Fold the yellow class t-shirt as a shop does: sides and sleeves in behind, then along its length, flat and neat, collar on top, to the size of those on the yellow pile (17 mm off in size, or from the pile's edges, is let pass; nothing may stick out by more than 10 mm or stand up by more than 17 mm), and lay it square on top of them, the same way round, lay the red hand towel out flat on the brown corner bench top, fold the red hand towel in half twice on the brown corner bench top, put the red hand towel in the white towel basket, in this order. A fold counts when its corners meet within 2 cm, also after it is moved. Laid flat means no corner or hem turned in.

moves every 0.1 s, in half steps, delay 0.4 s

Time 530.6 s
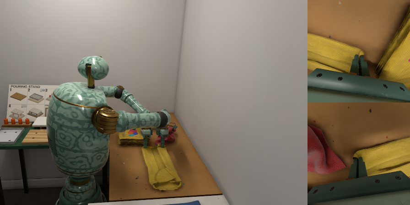C519 R530713620504598483525483405003e519636561 L501712616504598483474518595004e447635668

R499508502506500501506
R498504504510500503500 L500502500
R497500505513500504500
R496502507514500503517 L498500499
R497502510510500503500
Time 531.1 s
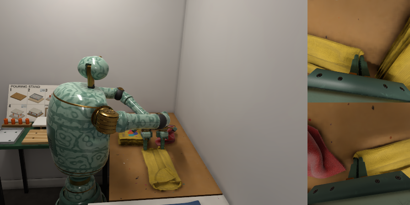C519 R530716620504599483525483405012e518638562 L501715616504598483475518595004e447637667

R496502512506500501512
R496500512
R496500507
R498502504497500501500
R499502502492500498500
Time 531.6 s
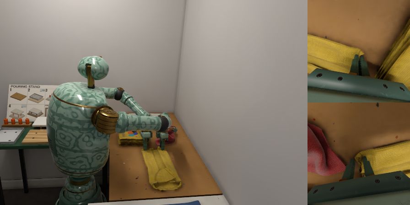C519 R529717622501600494525494403031e521639557 L501715616504598483475518595004e447637667

R500504500488500496500
R500506500487500496500
R500504500487500496500
R500506500488500496500
R500508500
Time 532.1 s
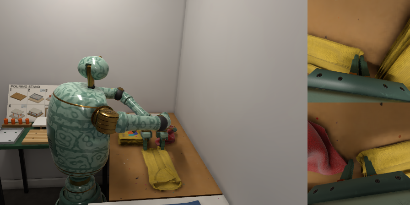C519 R529717623502600492525492404032e519639560 L501715616504598483475518595004e447637667

hold
hold
hold
hold
L503502504
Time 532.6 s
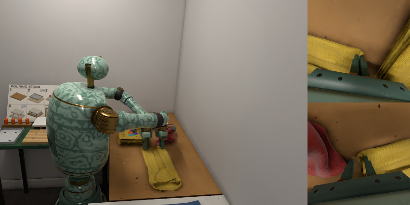C519 R529717624505598482525482405031e514638566 L501715616504598483475518595004e447637667

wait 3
R501508498496500498497
R500508496494500499491
R501506494492500498500
R502504492492500498495
R503504490493500496500
